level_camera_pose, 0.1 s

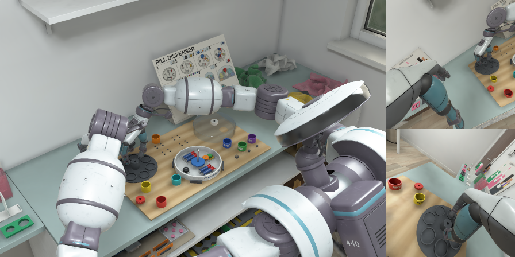R -226 1081 1283, 0 100 0, -77 0 -64, 24, tips 21 27 153, 22 89 155, 9 54 93. L -268 859 968, 0 100 0, 65 0 -76, 119, tips 22 14 152, 30 -130 154, 6 -130 154. Base. Camera 1147, 0 59 80, 100 0 0
R444770571500600500423500436024t500500500i500500500m500500500 L433715492500600500565500424119t500500500i500500500m500500500 B500500500

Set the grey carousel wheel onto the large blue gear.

R444773571501600500423500436024m499500500
